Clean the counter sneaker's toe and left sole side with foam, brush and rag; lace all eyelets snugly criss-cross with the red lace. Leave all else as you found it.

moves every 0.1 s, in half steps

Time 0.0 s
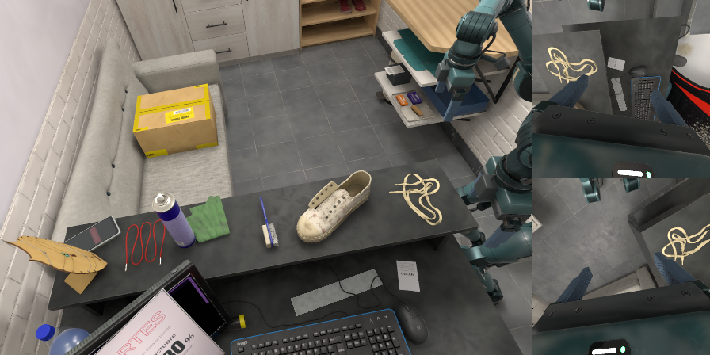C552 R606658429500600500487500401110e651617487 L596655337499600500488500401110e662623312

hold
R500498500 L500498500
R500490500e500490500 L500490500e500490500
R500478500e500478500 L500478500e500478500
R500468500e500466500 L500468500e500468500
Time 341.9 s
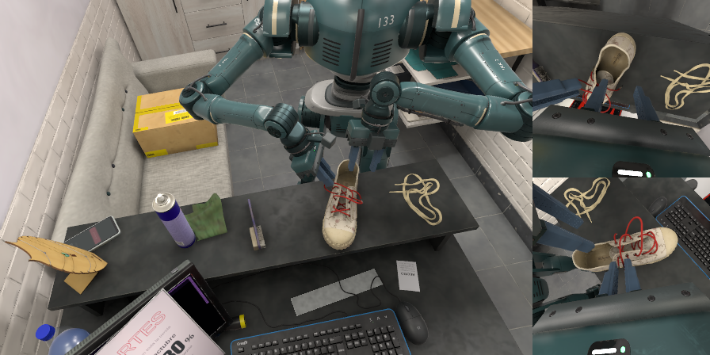C552 R524670378556581483471500404015e437643434 L544670386484596477598517505042e626631384

R496502508496500483500 L501502484536454521500
L500502483535454519500
L499500484535454519500
L499500484536454521500
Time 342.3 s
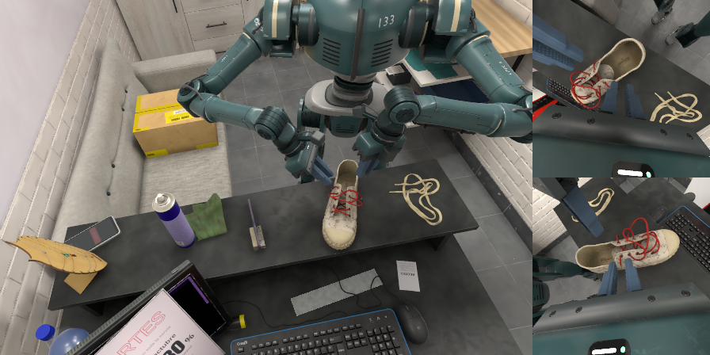C552 R524670379562577481471500404015e435645438 L544670382474597497586525544014e632636387

L499500484534454520500
L497500482534454520500
L496498481535454519500
L496498481536454521500
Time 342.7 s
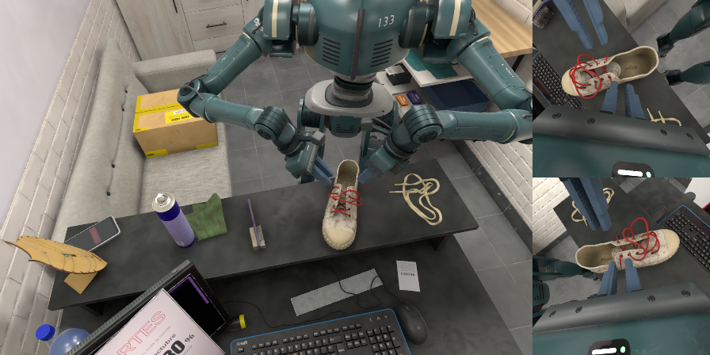C552 R524670379561577481471500404015e435645438 L544670379458590511562519576014e637641391

L496498481536454521500
L496498481534456520500
L497498482527464515500
L499498488520472511500
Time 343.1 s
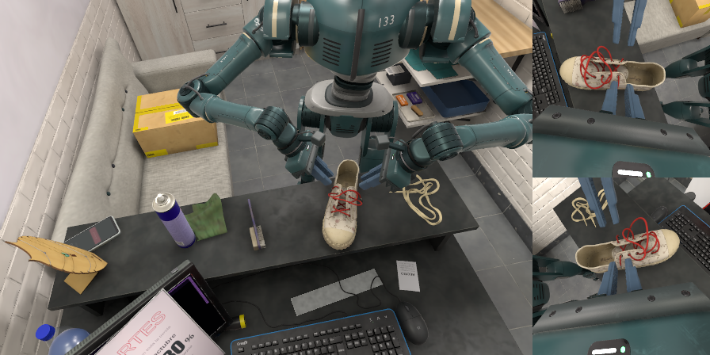C552 R524670379561577481471500404015e435645438 L543669375442579517533504594014e642646395

L500498493512484506500
hold
hold
hold
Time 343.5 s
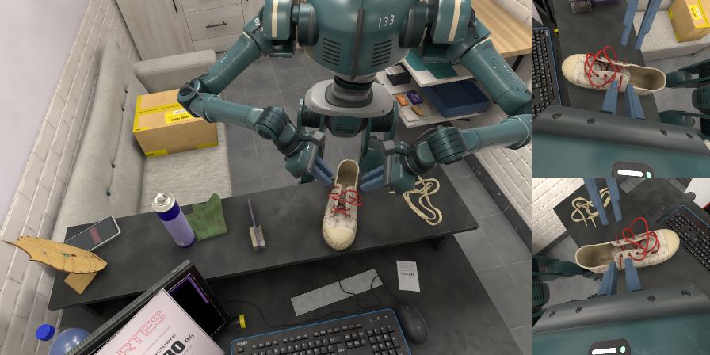C552 R524670379561577481471500404015e435645438 L543669374438577517526500597014e643646396

hold
hold
R509512499500498500500 L489516505
R518524497500496500500 L480532509498498501500
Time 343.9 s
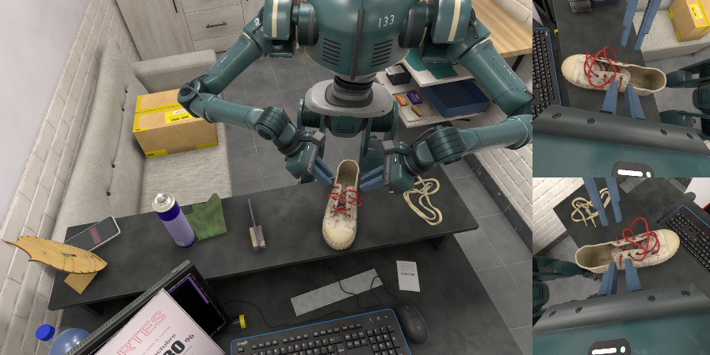C552 R525671379561577481471500404015e436646438 L542670374438577517526500597014e643647396

R519526496 L477534509
R517522496 L480528506500498500500
R515518497 L483522504
R512516496 L485518503
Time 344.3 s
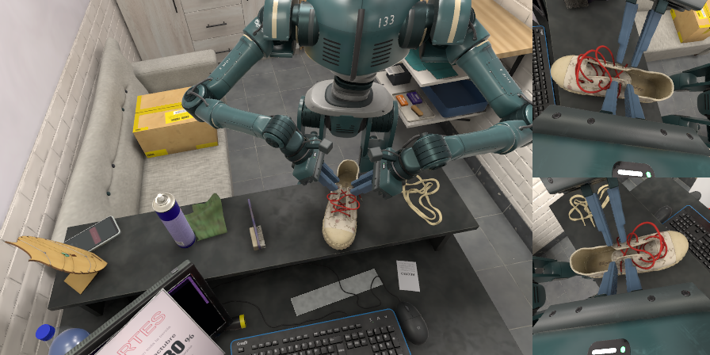C552 R528676378562577482472500404015e438648436 L538676376438577516525500597014e640650396

R508510497 L491512501
hold
L500502500
hold
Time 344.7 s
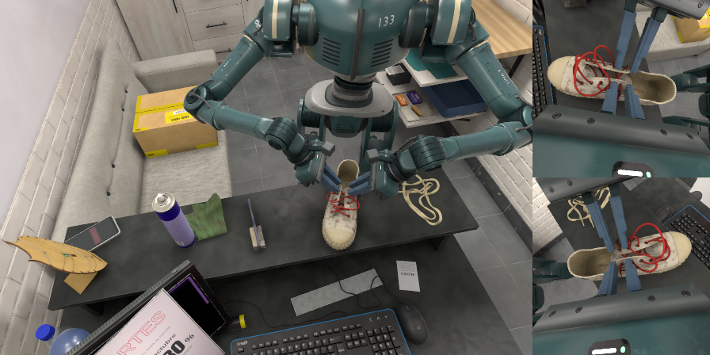C552 R529677378562577482472500404015e439649436 L536678376438577516525500597014e639651396

hold
hold
R500500500
hold
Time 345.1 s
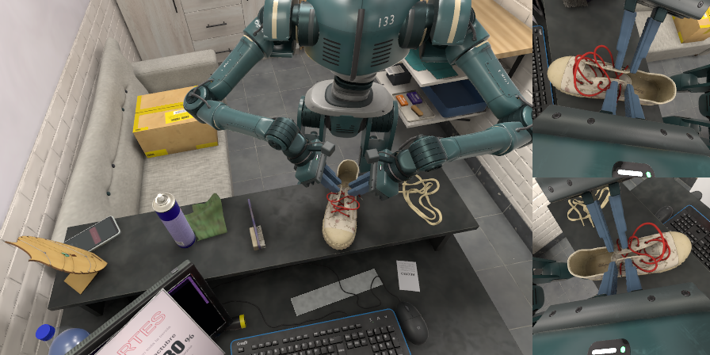C552 R529677378562577482472500404015e439649436 L536678376438577516525500597014e639651396

hold
hold
R500500500500500500485 L500502500500500500486
hold
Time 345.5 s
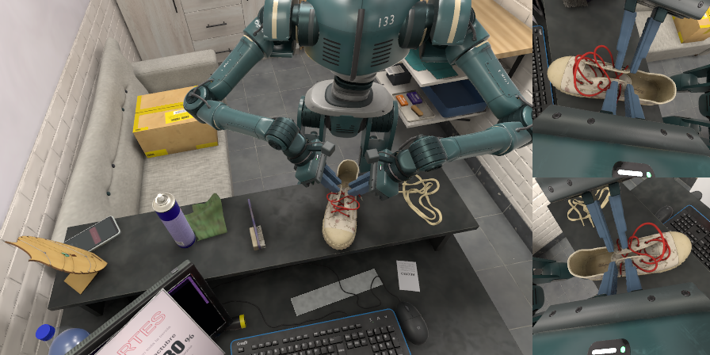C552 R529677378562577482472500404013e439649436 L536678376438576516525500597010e639651396

hold
L499502498
R500502500
L499502498
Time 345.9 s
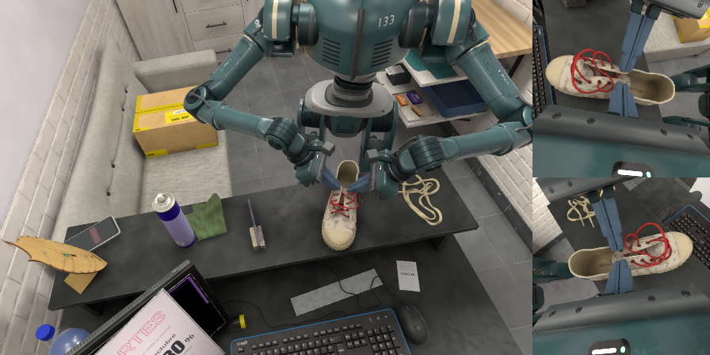C552 R529678378562577482472500404000e439649436 L536678376438576516525500597000e639651396

hold
hold
hold
hold
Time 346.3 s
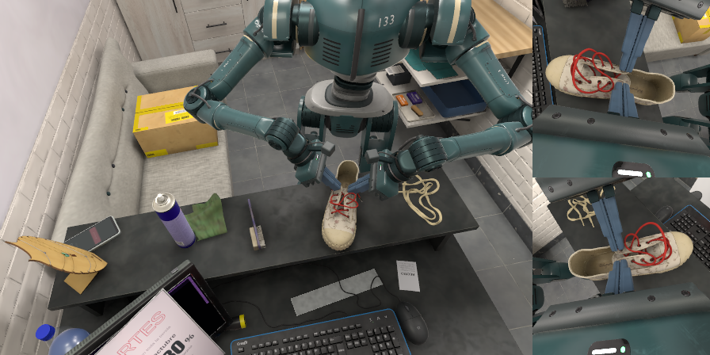C552 R529678378562577482472500404000e439649436 L536678376438576516525500597000e639651396

hold
hold
hold
hold
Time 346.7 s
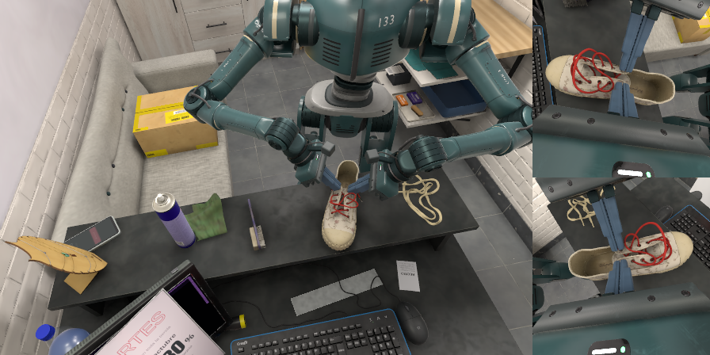C552 R529678378562577482472500404000e439649436 L536678376438576516525500597000e639651396

hold
hold
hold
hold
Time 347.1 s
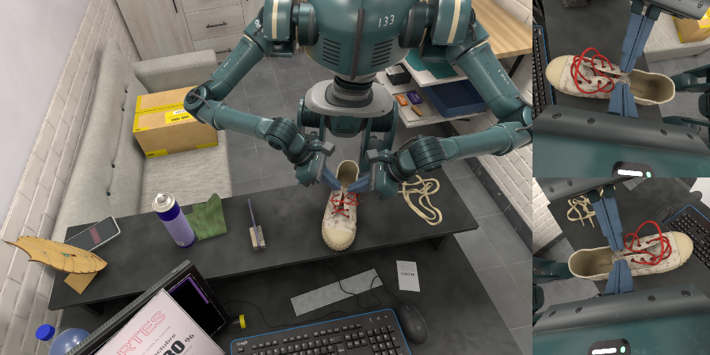C552 R529678378562577482472500404000e439649436 L536678376438576516525500597000e639651396

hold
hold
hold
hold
